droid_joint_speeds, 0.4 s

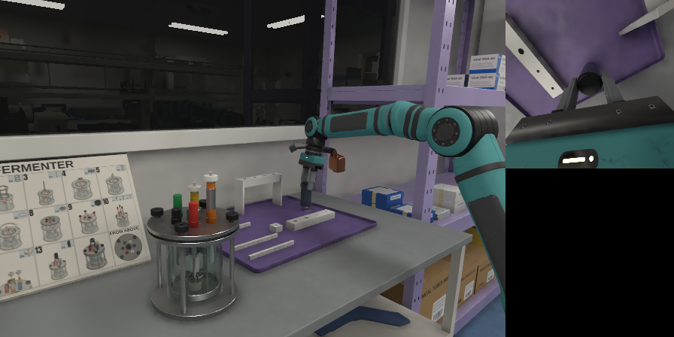R joints 12 25 73 10 81 94, 903 -133 903, 5 17 -98, 95 -30 0, 41. Base. Camera 18 842 1212, 77 -61 -19, -62 -78 2

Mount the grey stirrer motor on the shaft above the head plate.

[0.00, 0.00, -0.01, 0.00, 0.01, 0.01, 0.99, 0.000, 0.000, 0.000]
